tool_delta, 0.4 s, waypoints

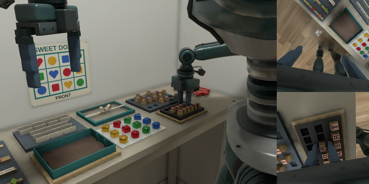R 188 365 911, 0 100 0, 66 0 -75, 27. L -156 103 431, 0 100 0, 34 0 94, 110. Base. Camera 398, 0 32 95, 100 1 0

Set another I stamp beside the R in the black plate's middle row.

R502492473 B500500500
